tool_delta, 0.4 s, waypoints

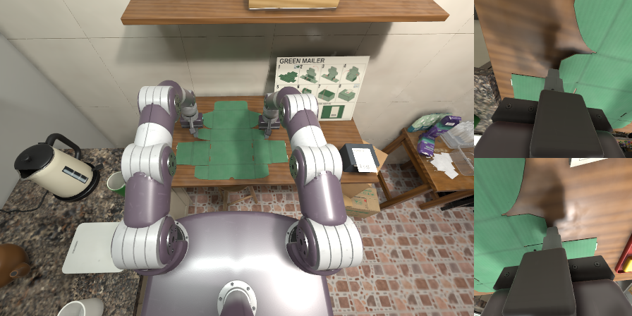R 148 779 579, 1 100 -1, 100 -1 2, 0. L -200 757 571, -1 100 0, 100 1 3, 0. Base. Head 0 60. Camera 791, 0 87 50, 100 0 0

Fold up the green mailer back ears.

R500496502501500500500 L499530480499499501500 B500501499
